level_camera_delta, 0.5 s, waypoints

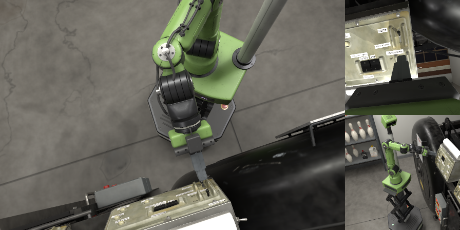R 59 786 14, 26 47 -84, 95 1 30, 0. Camera 2196, -1 98 20, 100 1 0

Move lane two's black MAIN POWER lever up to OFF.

R488488524500500500540
